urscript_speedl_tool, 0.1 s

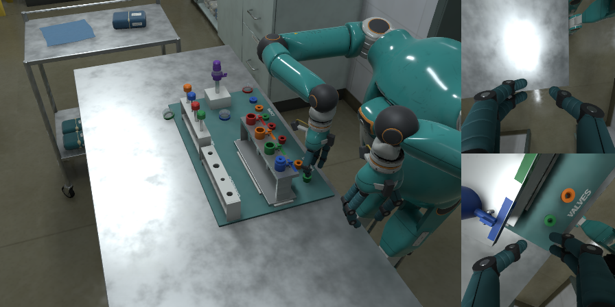R 234 848 919, 0 100 -1, 58 1 81, 35, tips 0 -26 146, 12 25 146, -12 26 146. L 284 694 602, -1 100 0, 99 1 14, 34, tips 0 26 145, 12 -25 147, -12 -25 146. Base. Camera 945, 0 65 76, 100 0 0

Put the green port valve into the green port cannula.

speedl(in_tool([0.014, 0.025, 0.097, 0.00, 0.00, -0.25]), a=5) # right
rq_move(185) # right
set_thumb([0.000, 0.000, 0.000]) # right
set_index([0.000, 0.000, 0.000]) # right
set_middle([0.000, 0.000, 0.000]) # right
speedl(in_tool([0.000, 0.000, 0.000, 0.00, 0.00, 0.00]), a=5) # left
rq_move(186) # left
set_thumb([0.000, 0.000, 0.000]) # left
set_index([0.000, 0.000, 0.000]) # left
set_middle([0.000, 0.000, 0.000]) # left
set_base([0.000, 0.000, 0.00])
